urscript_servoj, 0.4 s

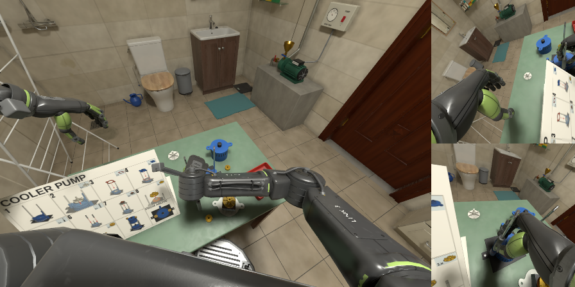R joints 57 -3 -93 103 13 -93 112, 363 180 133, 8 34 -94, 100 -8 6, 17, tips 15 30 125, 24 61 126, 6 62 126, -10 41 66, -21 39 59. L joints 107 108 -86 120 97 -73 -1, 333 448 339, -1 -1 -100, -97 25 0, 60, tips 15 -9 125, 21 -85 126, 4 -84 125, -12 -85 122, -27 -87 109. Torso joints 457. Base. Head 11 50. Camera 97 19 662, 63 12 -77, 19 -98 0
servoj([0.9934, -0.0602, -1.6197, 1.7993, 0.2312, -1.6144, 1.9620]) # right
rq_move(210) # right
set_thumb([0.015, 0.030, 0.125]) # right
set_index([0.024, 0.061, 0.126]) # right
set_middle([0.006, 0.062, 0.126]) # right
set_ring([-0.010, 0.041, 0.066]) # right
set_little([-0.021, 0.039, 0.059]) # right
servoj([1.8617, 1.8853, -1.4974, 2.0939, 1.6911, -1.2770, -0.0246]) # left
rq_move(96) # left
set_thumb([0.015, -0.009, 0.125]) # left
set_index([0.021, -0.085, 0.126]) # left
set_middle([0.004, -0.084, 0.125]) # left
set_ring([-0.012, -0.085, 0.122]) # left
set_little([-0.027, -0.087, 0.109]) # left
set_torso([0.457])
set_base([0.000, 0.000, 0.0000])
set_head([0.1956, 0.8730])

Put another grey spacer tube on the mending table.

servoj([0.9941, -0.0601, -1.6205, 1.8014, 0.2308, -1.6163, 1.9636]) # right
rq_move(255) # right
set_thumb([0.015, 0.036, 0.125]) # right
set_index([0.024, 0.056, 0.125]) # right
set_middle([0.006, 0.057, 0.125]) # right
set_ring([-0.010, 0.041, 0.065]) # right
set_little([-0.021, 0.039, 0.060]) # right
rq_move(95) # left
set_thumb([0.015, -0.010, 0.125]) # left
set_middle([0.004, -0.085, 0.125]) # left
set_base([0.000, 0.000, -0.0001])
set_head([0.1938, 0.8727])
